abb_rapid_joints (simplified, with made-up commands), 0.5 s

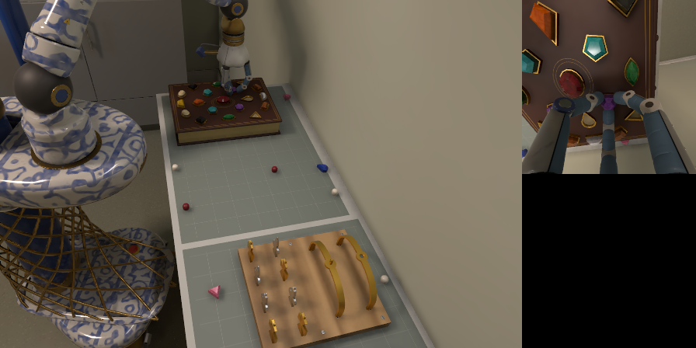R joints -66 37 -33 97 24 53 -45, 424 324 68, 1 0 -100, 37 93 1, 18, tips 0 -17 147, 14 8 147, -16 8 146. Torso joints 521. Base. Camera 545 -653 711, -1 70 -72, 99 8 7
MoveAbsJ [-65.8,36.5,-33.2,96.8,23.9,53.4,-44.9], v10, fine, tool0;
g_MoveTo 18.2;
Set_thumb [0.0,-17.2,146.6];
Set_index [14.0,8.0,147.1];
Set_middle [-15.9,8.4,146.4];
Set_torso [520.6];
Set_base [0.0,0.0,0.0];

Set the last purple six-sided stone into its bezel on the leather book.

MoveAbsJ [-66.0,36.1,-33.6,95.5,23.3,55.1,-43.7], v20, fine, tool0;
g_MoveTo 34.3;
Set_thumb [0.0,-27.9,146.6];
Set_index [23.5,13.8,147.1];
Set_middle [-24.5,13.4,146.5];
Set_base [0.0,0.1,0.0];
